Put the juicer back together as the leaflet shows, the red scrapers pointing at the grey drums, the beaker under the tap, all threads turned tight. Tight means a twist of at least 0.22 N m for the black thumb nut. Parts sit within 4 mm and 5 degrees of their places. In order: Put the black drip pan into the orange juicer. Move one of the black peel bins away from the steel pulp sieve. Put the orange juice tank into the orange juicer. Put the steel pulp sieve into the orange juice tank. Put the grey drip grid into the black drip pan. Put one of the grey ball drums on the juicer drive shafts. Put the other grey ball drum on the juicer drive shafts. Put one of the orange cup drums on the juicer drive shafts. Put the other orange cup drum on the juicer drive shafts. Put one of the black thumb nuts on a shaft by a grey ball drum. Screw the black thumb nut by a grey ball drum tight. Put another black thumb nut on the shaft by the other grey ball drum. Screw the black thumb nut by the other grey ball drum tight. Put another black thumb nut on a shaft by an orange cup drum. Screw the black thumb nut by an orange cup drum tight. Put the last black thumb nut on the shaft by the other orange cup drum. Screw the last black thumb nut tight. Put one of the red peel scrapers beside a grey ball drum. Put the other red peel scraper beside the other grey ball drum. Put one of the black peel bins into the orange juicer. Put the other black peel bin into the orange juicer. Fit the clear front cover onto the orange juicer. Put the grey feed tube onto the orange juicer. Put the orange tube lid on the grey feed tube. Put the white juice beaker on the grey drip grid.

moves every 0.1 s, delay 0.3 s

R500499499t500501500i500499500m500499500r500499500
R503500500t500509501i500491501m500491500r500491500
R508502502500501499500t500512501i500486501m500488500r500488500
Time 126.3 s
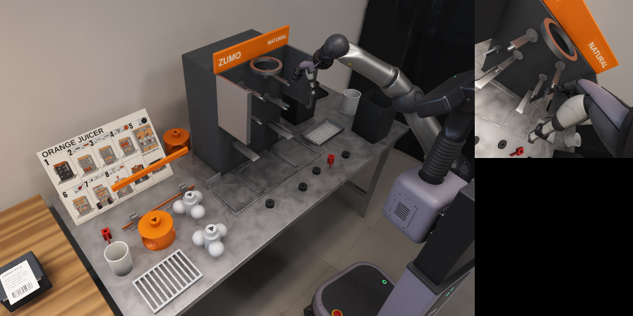C542 R553655510500600500449500586080t513490603i518589604m503590605r489590602e629650481

R518505503500501497500t500514501i500487501m500488500r500489500
R529509504499502496500t500512500i500489500m500488500r500488500
R537514504499502495500t500512500i500489500m500488500r500488500
R542519504499502496500t500511500i500490500m500488500r500488500
R544524509500502496500t500511500i500488500m500488500r500488500
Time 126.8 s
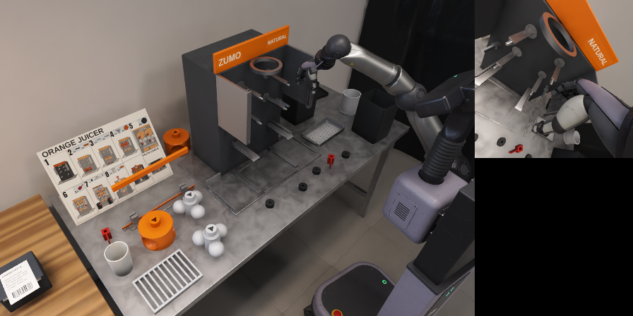C542 R556656511502600500450501587059t513503605i518574606m503577605r490577602e632649483

R544530515t500510500i500489500m500488500r500488500
R542533521500501497500t500509500i500493500m500495500r500495500
R540535524500501498500t500503500i500496500m500495500r500496500
R534531520m500499500
R527523514t501508498i500494498m500496499
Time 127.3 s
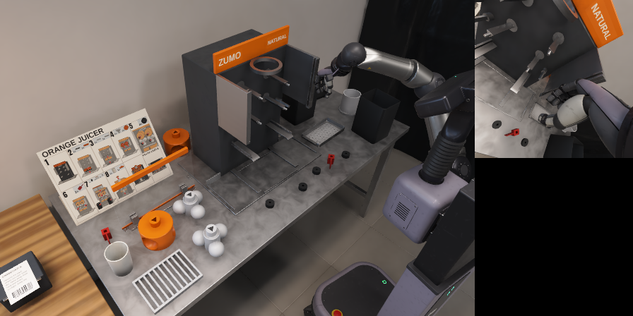C542 R573665514506600500452503588025t513520605i518557606m503558606r490558602e651647494

R518514507t500502500i500500499m500499500
R509507502500500499500
Ri500503501
hold
hold
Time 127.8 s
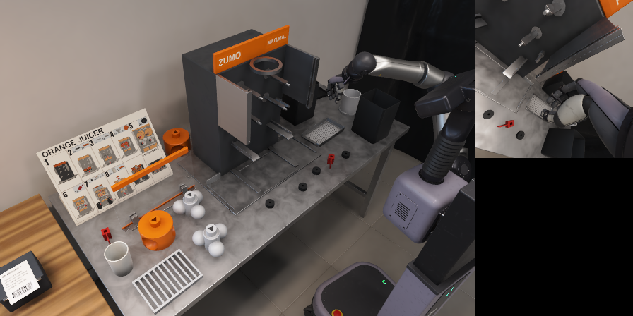C542 R585675521508600500453504588015t513526604i518553605m503554605r490556602e666651502

hold
hold
hold
hold
R499498498
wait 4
B502498500
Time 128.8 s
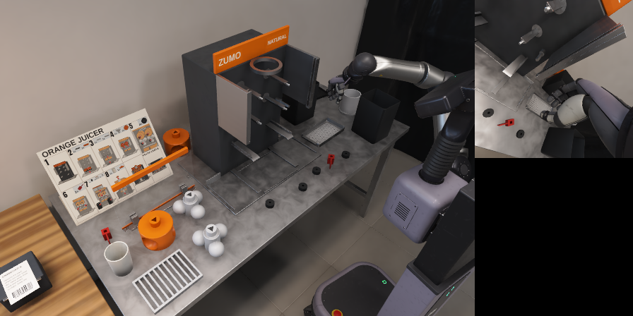C542 R586676521508600500453504588018t513524605i518555605m503555605r490556602e666651502

B507492500
B515485500
R501501503 B523477501
B530470501
B535463501
B540459501
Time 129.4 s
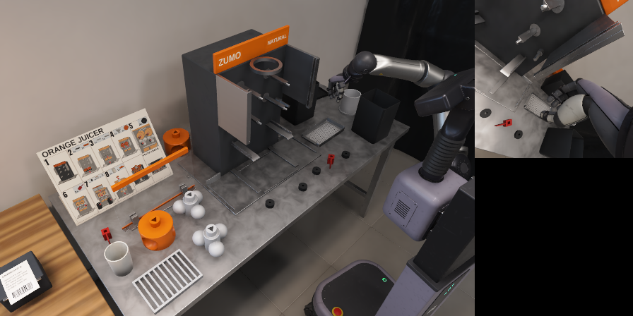C542 R587675524508600500453504588018t513524605i518555605m503555605r490556602e668651506

B544455501
B546453501
B547452501
B547452501
B546453501
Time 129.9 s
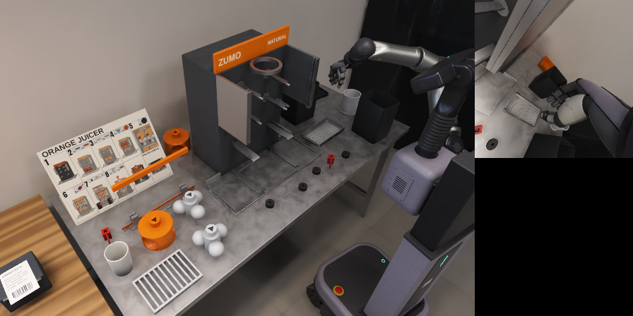C542 R594675552508600500453504588018t513524605i518555605m503555605r490556602e675651533

B543455501
B539459501
B535465501
B529471500
B522477500
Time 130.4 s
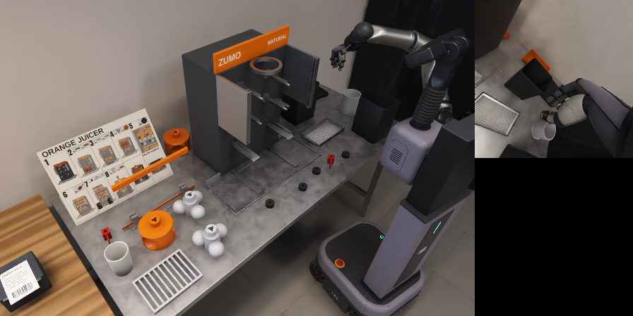C542 R603676586508600499453504588018t513524605i518555605m503555605r490556602e684651568

B514485500
B507493500
hold
hold
hold
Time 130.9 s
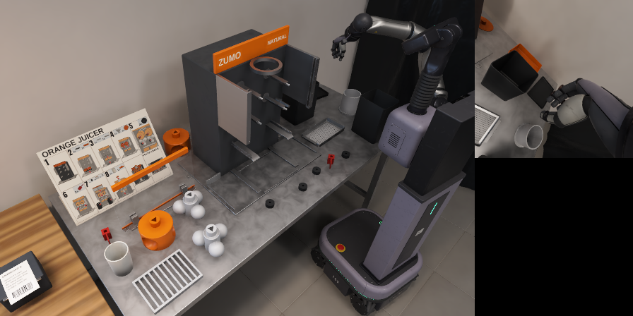C542 R608676606508600499452505588018t513524605i518555605m503555605r490556602e689651587

hold
hold
hold
R498506503
R497514510501499501500
